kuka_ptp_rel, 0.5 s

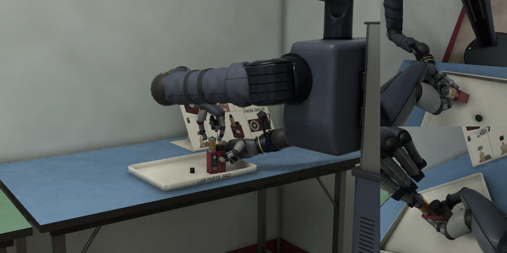R joints 43 43 -80 110 -17 -31 149, 519 -7 51, 20 88 -43, 97 -23 0, 23, tips 15 27 124, 24 65 126, 6 66 125, -10 43 56, -22 42 51. L joints 82 14 -84 62 119 -93 -94, 523 16 128, 0 0 -100, 80 61 0, 19, tips 15 -23 124, 15 -71 126, 6 -44 74, -10 -41 66, -22 -39 59. Torso joints 629. Base. Camera -810 1142 532, 77 -60 -21, -62 -79 -2

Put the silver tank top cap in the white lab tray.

R: GRIP(8.1)
L: GRIP(6.5)
L: SET_thumb({thumb_x 0.0, thumb_y -8.3, thumb_z 0.8})
L: SET_index({index_x 0.2, index_y 10.1, index_z 0.2})
